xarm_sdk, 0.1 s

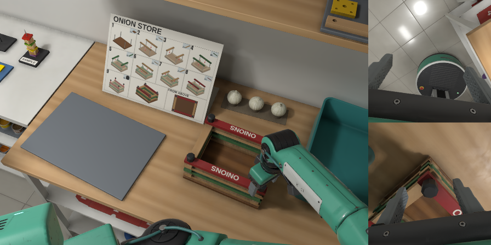R 192 -586 137, 0 1 -100, -18 98 1, 70. L 646 251 211, 0 0 -100, 0 -100 0, 110. Base. Camera -114 -180 1060, 52 -25 -81, -40 -91 2
right.set_servo_cartesian([191.8, -585.6, 136.5, 179.6, -0.2, -169.7])
right.set_gripper_position(541)
left.set_servo_cartesian([645.7, 250.8, 211.4, -179.9, 0.1, 0.0])
left.set_gripper_position(850)
base.move(0.0, 0.0, 0.0)

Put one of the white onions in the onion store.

right.set_servo_cartesian([205.9, -593.1, 160.2, 179.6, -0.2, -168.2])
left.set_servo_cartesian([645.6, 251.0, 211.4, -180.0, 0.1, 0.0])
